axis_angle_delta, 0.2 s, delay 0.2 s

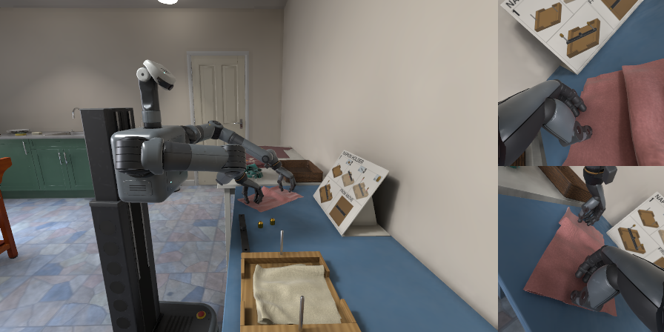R 398 291 17, 1 1 -100, 89 45 1, 26, tips 17 27 123, 25 69 125, 6 69 125, -15 70 121. L 592 471 17, 2 -1 -100, -97 24 -2, 29, tips 18 -24 123, 26 -69 124, 6 -69 124, -15 -70 121. Base. Camera 460 -875 502, -6 97 -25, 100 6 0

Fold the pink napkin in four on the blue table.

right position: -1.7 -1.5 -0.3; rotation: -0.85 0.53 -0.02 0.3; gripper: 3.1; thumb: 0.0 -0.5 0.1; index: 0.0 0.0 -0.1; middle: 0.0 0.0 0.0
left position: 1.7 1.6 -0.4; rotation: 0.45 -0.76 -0.46 0.1; gripper: 2.8; thumb: -0.1 -0.1 0.0; index: 0.0 0.1 0.0; middle: 0.0 0.0 0.0; ring: 0.0 0.0 0.0
base: 0.0 0.0 0.0
